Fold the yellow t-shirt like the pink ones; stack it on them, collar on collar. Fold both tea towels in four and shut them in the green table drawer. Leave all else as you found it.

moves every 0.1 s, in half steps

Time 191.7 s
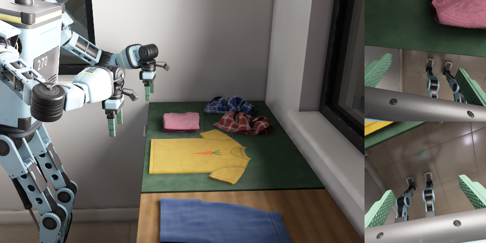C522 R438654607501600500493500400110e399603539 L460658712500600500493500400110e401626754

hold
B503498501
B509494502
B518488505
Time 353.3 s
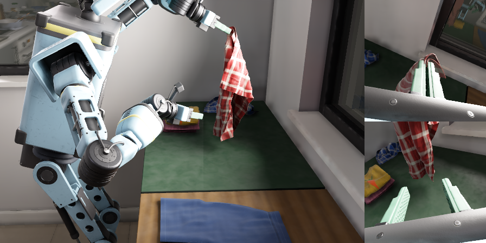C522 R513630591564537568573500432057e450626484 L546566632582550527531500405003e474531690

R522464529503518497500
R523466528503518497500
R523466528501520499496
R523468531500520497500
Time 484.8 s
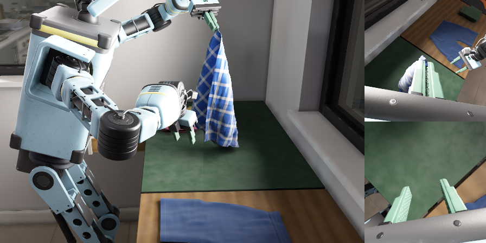C522 R504645562521591537587500451051e464599470 L531562621536564432412500453003e473564715

L500500500
hold
L500500500501500501500
hold
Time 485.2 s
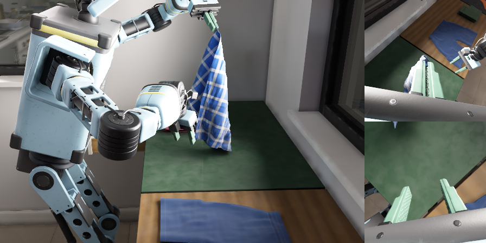C522 R505645562521591537587500451051e464599470 L531563622536564432412500453003e473564715

hold
hold
hold
hold
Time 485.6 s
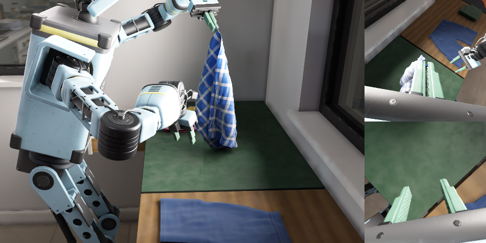C522 R505645562521591537587500451051e464599470 L531563622536564433412500453003e473564715

hold
hold
hold
hold
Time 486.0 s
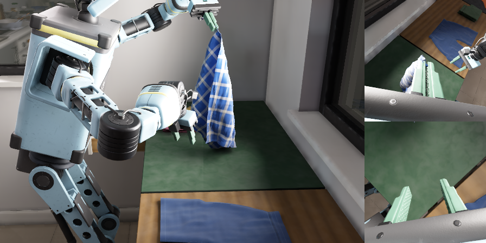C522 R505645562521591537587500451051e464599470 L531563622536564432412500453003e473564715

hold
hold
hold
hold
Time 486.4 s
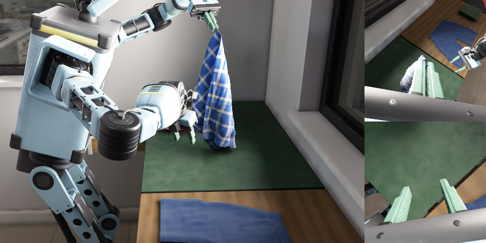C522 R505645562521591537587500451051e464599470 L531563622536564432412500453003e473564715

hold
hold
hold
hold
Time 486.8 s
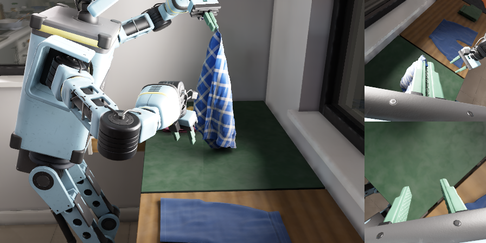C522 R505645562521591537587500451051e464599470 L531563622536564432412500453003e473564715

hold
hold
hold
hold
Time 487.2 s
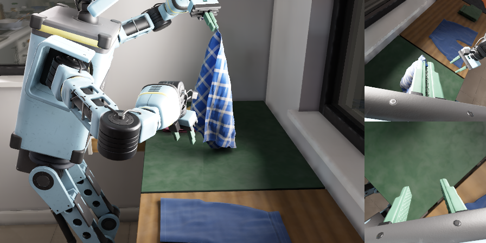C522 R505645562521591537587500451051e464599470 L531563622536564432412500453003e473564715

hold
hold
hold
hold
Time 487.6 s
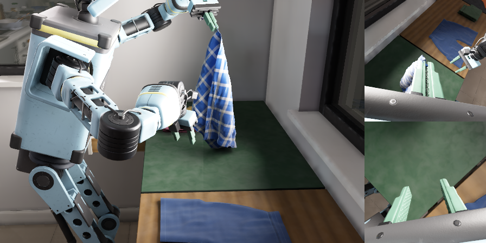C522 R505645562521591537587500451051e464599470 L531563622536564432412500453003e473564715

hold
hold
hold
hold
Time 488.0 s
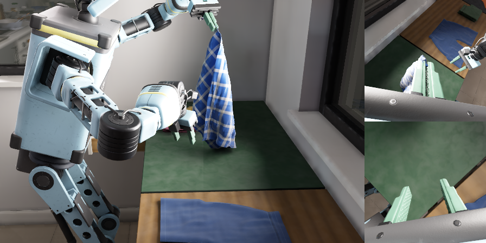C522 R505645562521591537587500451051e464599470 L531563622536564432412500453003e473564715

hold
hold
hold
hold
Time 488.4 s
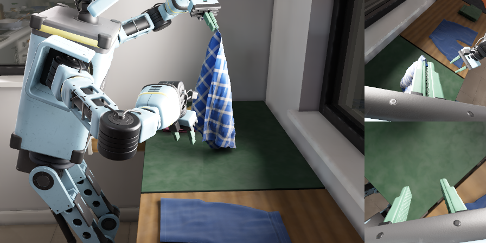C522 R505645562521591537587500451051e464599470 L531563622536564432412500453003e473564715

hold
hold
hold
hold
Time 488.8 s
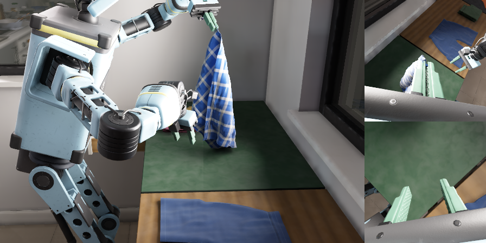C522 R505645562521591537587500451051e464599470 L531563622536564432412500453003e473564715

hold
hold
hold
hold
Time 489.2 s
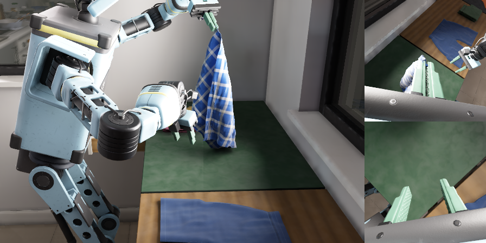C522 R505645562521591537587500451051e464599470 L531563622536564432412500453003e473564715

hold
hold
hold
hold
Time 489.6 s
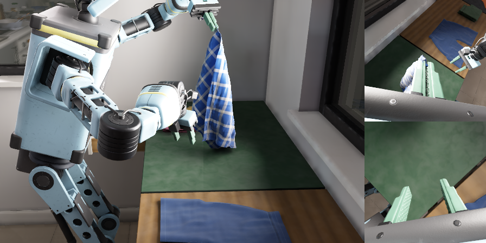C522 R505645562521591537587500451051e464599470 L531563622536564432412500453003e473564715

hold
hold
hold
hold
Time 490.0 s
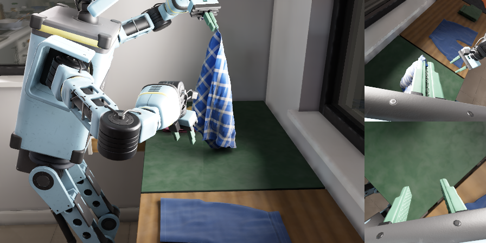C522 R505645562521591537587500451051e464599470 L531563622536564432412500453003e473564715

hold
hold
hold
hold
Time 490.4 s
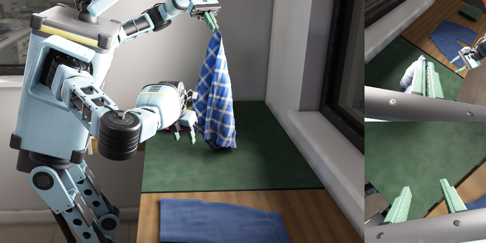C522 R505645562521591537587500451051e464599470 L531563622536564432412500453003e473564715

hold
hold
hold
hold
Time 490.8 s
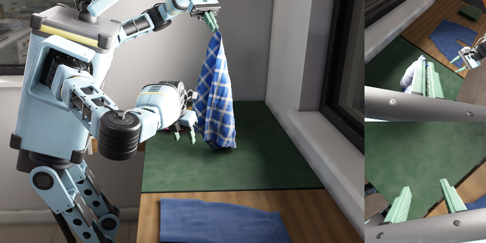C522 R505645562521591537587500451051e464599470 L531563622536564432412500453003e473564715

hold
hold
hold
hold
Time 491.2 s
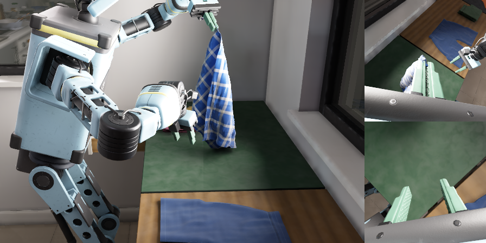C522 R505645562521591537587500451051e464599470 L531563622536564432412500453003e473564715

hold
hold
R503506517508508494500
R503510534515516487497
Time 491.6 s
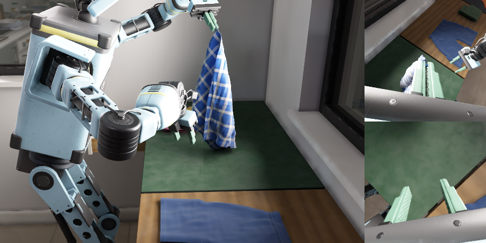C522 R505645564523589538586500449051e464599470 L531563622536564432412500453003e473564715

R503512542518520484500
R506510542520520483500
R506510542520520483500
R505512541518520484500
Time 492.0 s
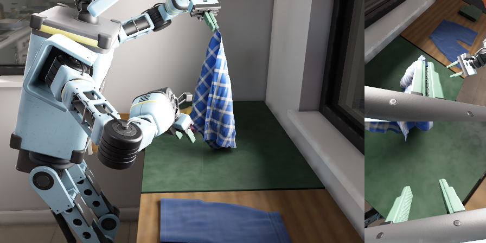C522 R506648573540580546578498437048e464607472 L531563622536564433412500453003e473564715

R503512542518520484500
R505512541520520483497
R505512541520520483500
R505512541518520481500e495558534
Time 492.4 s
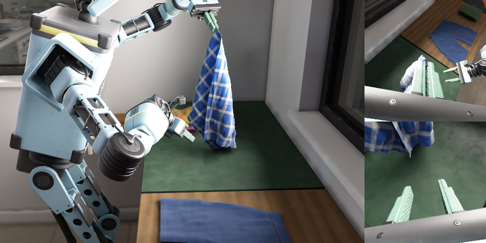C522 R507651582555567549567499426045e464619478 L531563622536564433412500453003e473564715

R509512539517518480500
R512514539515518479500
R513516541514518477500
R513514541512518476497
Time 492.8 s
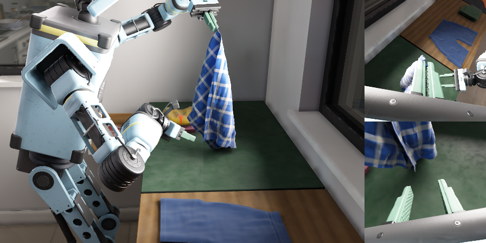C522 R509653591571552548556499417045e461632488 L531563621536565433412500453003e473564715

R516514541512520476500
R519514541514520477500e484556560
R519516541514518477500
R519516538512518479500
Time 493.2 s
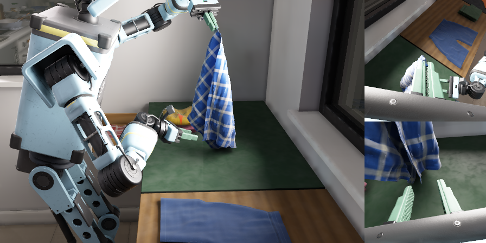C522 R513657600585534541544500410042e457645500 L531563622536565433412500453003e473564715

R510510524507512487500
hold
hold
hold
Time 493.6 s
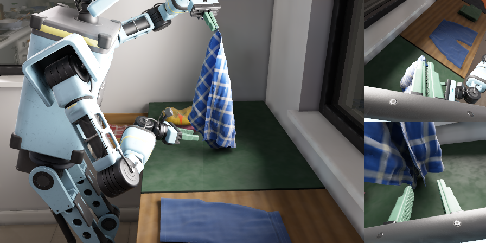C522 R514658603589528537539500408042e455648505 L531562622536564432412500453003e473564715

R500500500
hold
R503500503500500500497
R514504505
R527508510500500500496
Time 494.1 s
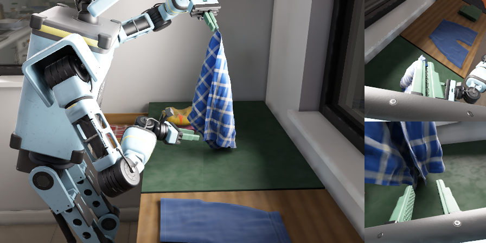C522 R515658603589528537539500408039e456648506 L531563622536564432412500453003e473564715

R533510512
R533510512
R533510512e519494512
R533510512500500500497
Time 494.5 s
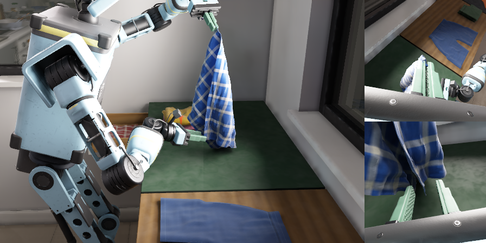C522 R522660606589528537539500408038e459648509 L531563622536564433412500453003e473564715

R531512514
R530510512
R518506507
hold
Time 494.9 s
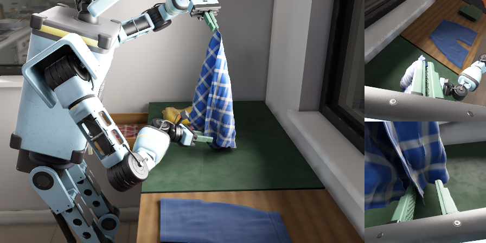C522 R528662608589528537539500408035e461648512 L531563622536564433412500453003e473564715

hold
hold
R499500499500500500466
hold
R500500500
